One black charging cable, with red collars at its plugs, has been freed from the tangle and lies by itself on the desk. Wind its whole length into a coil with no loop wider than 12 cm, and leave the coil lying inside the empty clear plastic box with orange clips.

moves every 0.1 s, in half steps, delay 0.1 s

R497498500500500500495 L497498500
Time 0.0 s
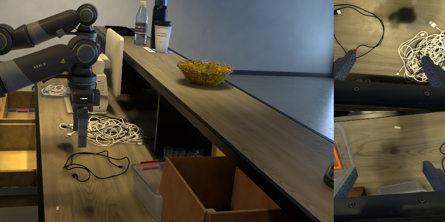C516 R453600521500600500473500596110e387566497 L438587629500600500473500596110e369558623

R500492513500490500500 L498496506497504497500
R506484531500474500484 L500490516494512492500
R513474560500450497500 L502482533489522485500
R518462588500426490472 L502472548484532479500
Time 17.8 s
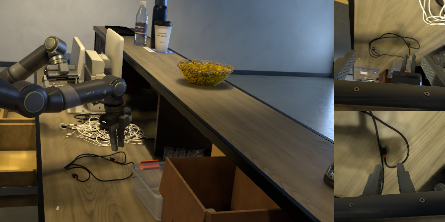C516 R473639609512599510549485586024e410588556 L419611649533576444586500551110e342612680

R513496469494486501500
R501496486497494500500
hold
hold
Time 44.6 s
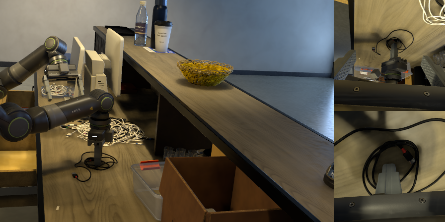C516 R456652603500600501489499599000e399605555 L419611649533576444586500551110e342612680

R497498497500390500500
R497496497500390500500
R497496497498390499500
R497498497498392499500
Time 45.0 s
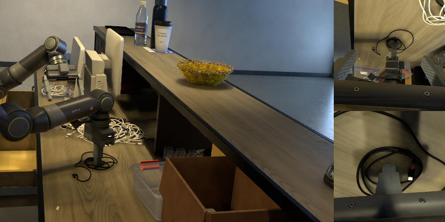C516 R456652603500600501419500559000e399604556 L419611649533576444586500551110e342612680

R495500496500392500500
R498498496500390500500
R498498496500392500500
R497498497500392500500
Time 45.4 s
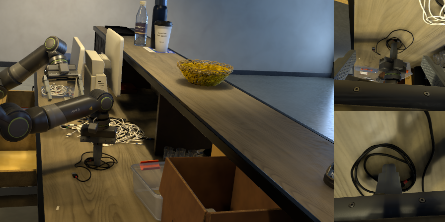C516 R456652603500600500402500479000e399604555 L419611649533576444586500551110e342612680

R497498497500390500500
R497498497500390500500
R497498497500392500500
R497498497500390500500
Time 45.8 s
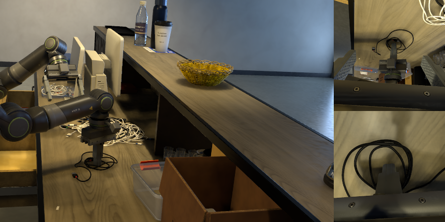C516 R455652603500600500450500413000e399604556 L419611649533576444586500551110e342612680

R497498497500390500500
R497498497500392500500
R497498497500400500540
R497498497500438500540
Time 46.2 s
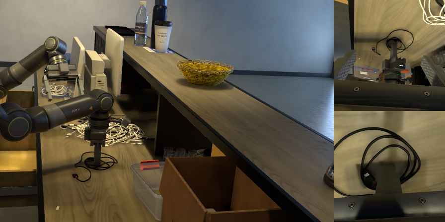C516 R455652603500600500530500405000e399604556 L419611649533576444586500551110e342612680

R497498497500478500540
R497498497501496498540
R498498496501500498540
R498498496500500500529
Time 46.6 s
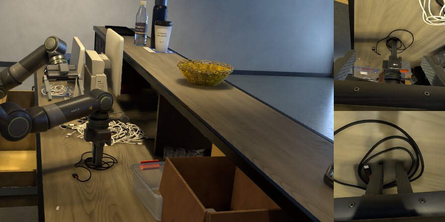C516 R455652603501600500547500412033e398605556 L419611649533576444586500551110e342612680

hold
hold
R497498497502508501500
R498498496502548501500
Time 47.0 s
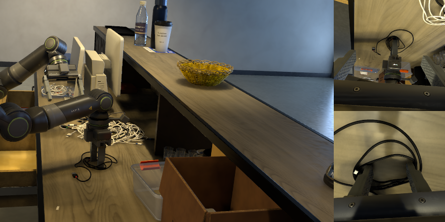C516 R455652603500600500547500412055e399605556 L419611649533576444586500551110e342612680

R498498496500588500500
R498498499500606500500
R498498499500608500500
R498498496500608500500
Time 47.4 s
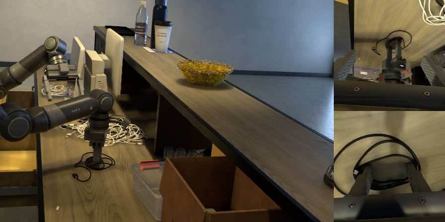C516 R455652603500600500483500402055e399604556 L419611649533576444586500551110e342612680

R498498496500610500500
R498498496500610500500
R497498497500608500500
R497498497500608500500
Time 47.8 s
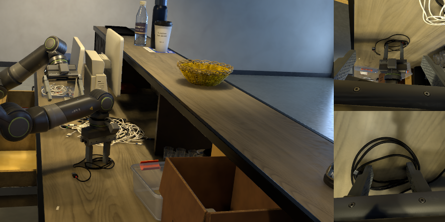C516 R455652603500600501415500447055e399604555 L419611649533576444586500551110e342612680

R497498497500608500500
R498498496500610500500
R498498496500610500500
R500498497500608500500
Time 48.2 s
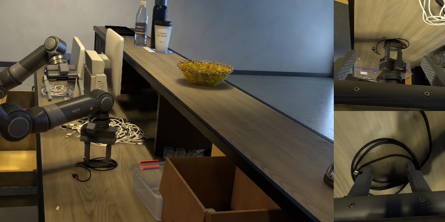C516 R455652603500600500404500528055e399605555 L419611649533576444586500551110e342612680

R500498497500608500500
R498496496500608500500
R497498497500610500500
R497498497500610500500
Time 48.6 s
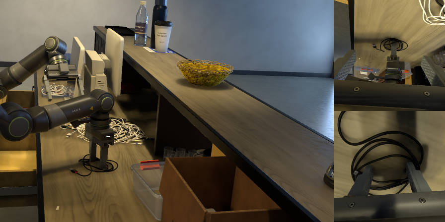C516 R456652603500600500456500590055e399604555 L419611649533576444586500551110e342612680

R497498497500608500500
R498498496500608500500
R498498496501610498500
R498498496501608498500
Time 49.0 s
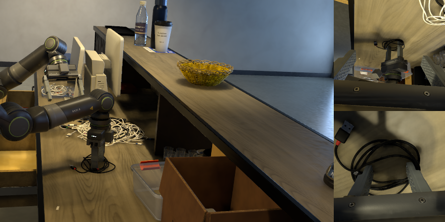C516 R456652603500600500537500593055e399604555 L419611649533576444586500551110e342612680

R497498497500608500500
R500498497500610500500
R500498497500610500500
R498498496500608500500
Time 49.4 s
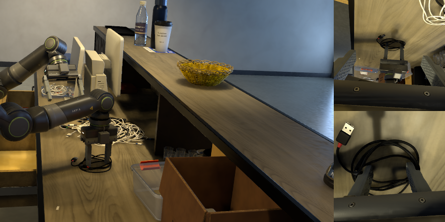C516 R456652603500600500594500534055e400604555 L419611649533576444586500551110e342612680

R498498496501608498500
R498498496501608498500
R497498497500602500500
R497498497500564500500
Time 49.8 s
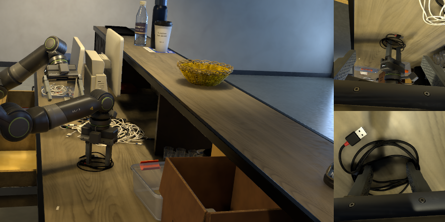C516 R456652602500600500589500454055e400604555 L419611649533576444586500551110e342612680

hold
hold
R497498497500500500500
hold
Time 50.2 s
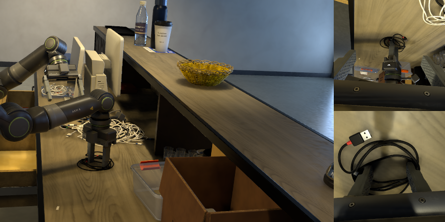C516 R456652602500600500579500439055e399604555 L419611649533576444586500551110e342612680

hold
R498498499500500500490 L497498497500500500460
R500498497500500500490 L497498497500500500460
R498498496500500500490 L500498497500500500460
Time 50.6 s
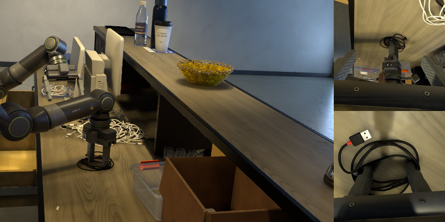C516 R456652603500600500579500438055e400604555 L419611649533576444586500551110e342612680

L500498497
R497498497501500498460 L498498499500500500460
R497498497501500498460 L497498497500500500460
R497498497500498500460 L497498497501500498460
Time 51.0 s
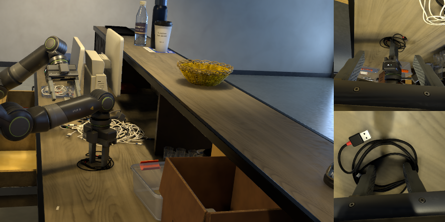C516 R456652603501600500579500438045e399604555 L419611650533576444586500551067e342612680

L498498496501500498468
hold
R498498496500500500465
hold
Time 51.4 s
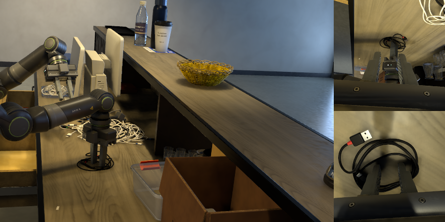C516 R456652603500600500579500439021e400604555 L419611649533576445586500551028e342612680

hold
R497498497500494500500
R497498497500454500500 L500500497
R498498496500412500500 L501502493
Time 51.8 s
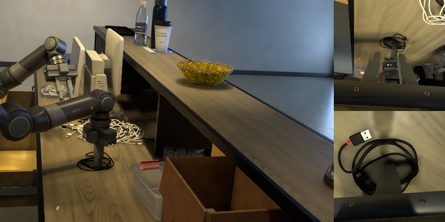C516 R456652602500600500583500444000e400604555 L419611649533576445586500551028e342612680

R498498496502394501500 L505508488
R498498496502392501500 L506512484501498498500
R498498496500392500500 L507516482
R498498496500390500500 L508518481501498498500
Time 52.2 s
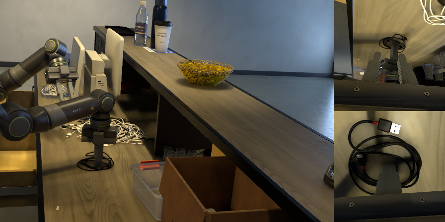C516 R456652602500600500598500521000e400604555 L421614647534576445586499552028e343615676

R497498497500390500500 L508520478503498497500
R498498496500392500500 L508520478503498497500
R498498496500392500500 L509518479501498498500
R498498496500392500500 L509518479501498498500
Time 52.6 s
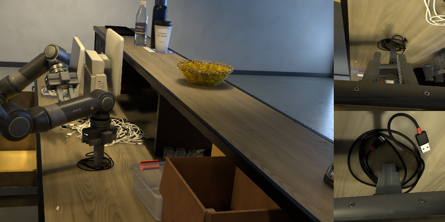C516 R456652602500600500550500587000e400604555 L423618643536576446585497553028e344620671

R498498496500390500500 L508520478503498497500
R498498496500390500500 L508518478503498497500
R498498496500392500500 L509518479501498498500
R498498496500392500500 L509520479501498498500
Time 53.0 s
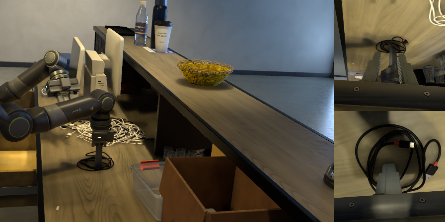C516 R456652602500600500469500595000e400604555 L425623638538576448584495554028e345624664

R498498496500390500500 L509520479501498498500
R498498496500390500500 L509518479503498497500
R498498496500392500500 L508518478504498498500
R498498496500392500500 L508520478501498498500
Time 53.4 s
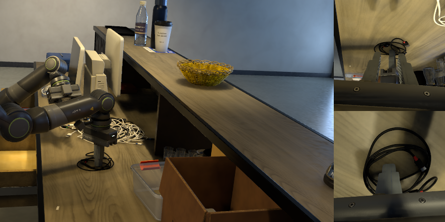C516 R457652602500600500409500541000e400605555 L428628634540577449583493555028e346628657

R500498497500390500500 L509520479501498498500
R498498499500390500500 L509520479503496497500
R497498497500390500500 L508518478
R497498495500392500500 L508518478501498498500
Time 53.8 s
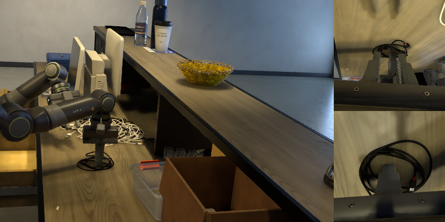C516 R457652602500600500409500459000e400604555 L430633630542577451582491557028e346632650

R498498496500392500500 L509518479501498498500
R500498497500390500500 L509518479503498497500
R500498497500390500500 L508518481
R498498496500392500500 L506514484
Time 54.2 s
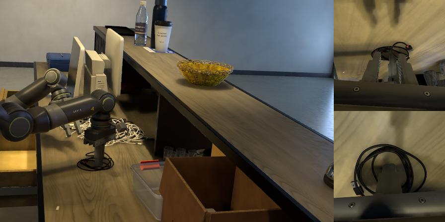C516 R457652601500600500460500408000e400604555 L432637626544576452581490558028e347634645

R498498496500392500500 L505510488501498498500
R498498496500398500500 L502506491
R498498496501438498500
R497498497501480498500
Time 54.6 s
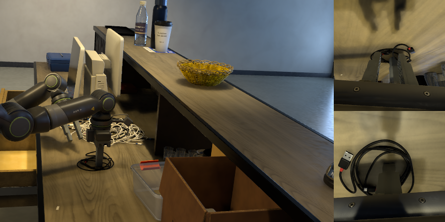C516 R457652601500600500544500410000e400604555 L433640623545576453580489558028e347635641

R497498497500496500500
hold
hold
R498498496 L513506490497508503497
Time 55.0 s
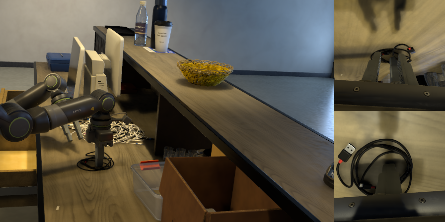C516 R457652601501600500547500412000e400604555 L433639624545576453580489558028e347635641

R499498494 L528516482494516508500
R501500493 L538524477492520509500
R501500493 L539526472492520506500
R499498494 L527526473495512503497
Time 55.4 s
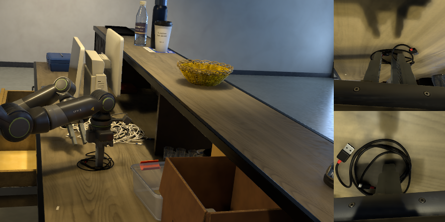C516 R457652601500600500547500412000e400604554 L440644620534576445587496548025e356631639

R499496494 L513524477
L507518482
L504512485500500500497
L501508493
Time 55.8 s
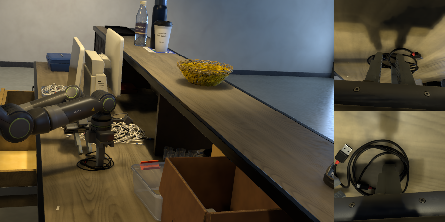C516 R458652600501600500547500412000e400605554 L444649615531575442589498545019e358631636

L500502497500500500497
hold
L498496499501500498497
hold
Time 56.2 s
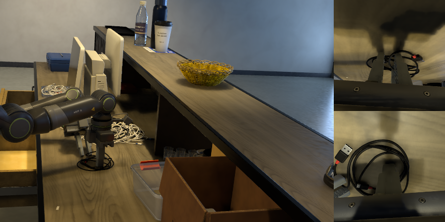C516 R458652600501600500547500412000e400604554 L444650615531575442589498545013e358631636

L498498496500500500497
hold
L498498499500500500497
hold
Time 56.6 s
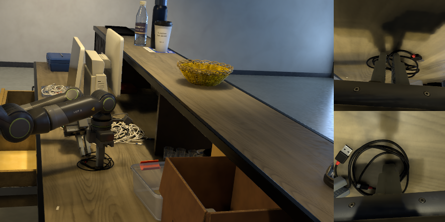C516 R458652600501600500547500412000e400604554 L444650615531575442589498545005e358631636

L498498499500500500497
hold
hold
hold
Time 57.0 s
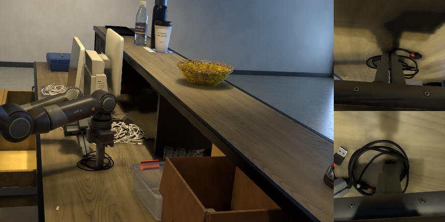C516 R458652600501600500547500412000e400604554 L444650615531575442589498545003e358631636

R496498499 L492498504500492500500
R493498499502500501540 L485496511500486500507
R490498500500500500540 L478496518498482499500
R490498500500500500540 L476496519497480500500
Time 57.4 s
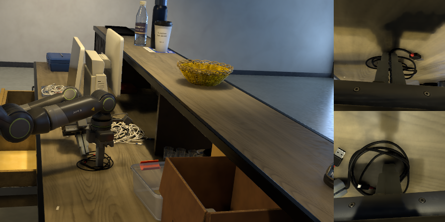C516 R457652600500600500547500412000e400605554 L442649617535575444586498552003e353633637

R492498501500500500540 L479498516497480500500
R492498501500500500537 L484498513497484500507
L489498507500492500500
R497498497501508498500
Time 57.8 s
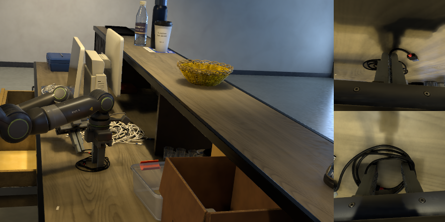C516 R455652601500600500547500412052e399605555 L438649621543574448578499563003e347636638

R500498497501546498500 L500498497
R500500497500588500500
R497498497500606500500
R497498497500608500500
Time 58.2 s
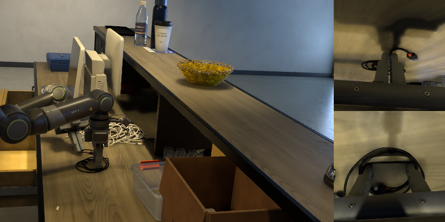C516 R456652601500600500504500400054e399606555 L438649621543574448578499563003e347636638

R497498497500608500500
R500498497500610500500
R500498497500610500500
R498498496500610500500
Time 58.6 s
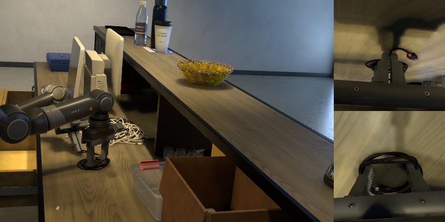C516 R456652601500600500428500431054e399605555 L438649621543574448578499563003e347636638

R498498496500608500500
R501498496500610497500
R504498493498612499500
R506498489498612499500
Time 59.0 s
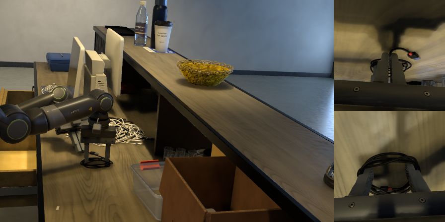C516 R455652602500600501400500506053e398606555 L439649620543574448578498563003e348636637

R505498491498612499500
R505498491498612499500
R506498489498612499500
R507498488498604499500
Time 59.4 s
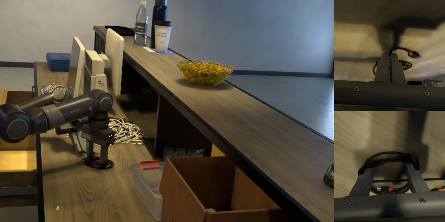C516 R454652602499600501437499578053e398605555 L439649620544573448578498563003e348635637

R513498485498566496500
R518498481497526495500
hold
hold
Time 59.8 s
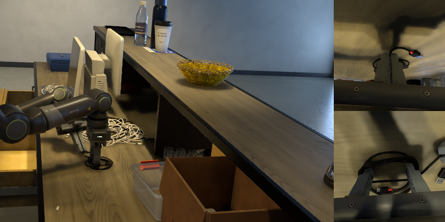C516 R453652603498600502469498595053e398606556 L440648620545573448577497564004e348635636

L491504505
L501504498
L507500495
L508500494502502504517
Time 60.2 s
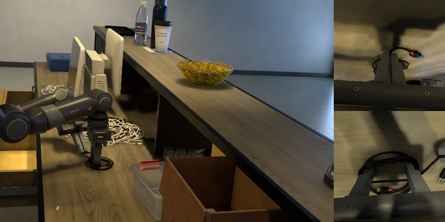C516 R454652602499600501470499595053e399606555 L442649619544573448578498563003e351634636

L503500497
hold
hold
hold
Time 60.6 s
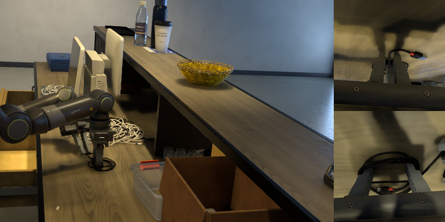C516 R456652601500600500472500596054e399605555 L443649619542574448578499563020e352634635

L500498497
L498496499
L491482508
L481466520
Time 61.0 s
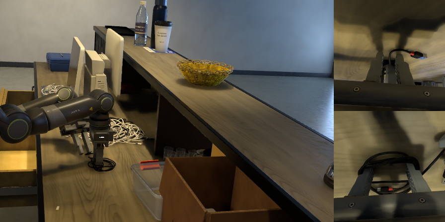C516 R456652601500600500472500596054e399605555 L442648619542575448578499563020e352634637

L468448536500502500500
R497498497500508500500 L460436548500504500500
R497498497500548500500 L457430552502506501500
R497498497501588498500 L457430552502508501500
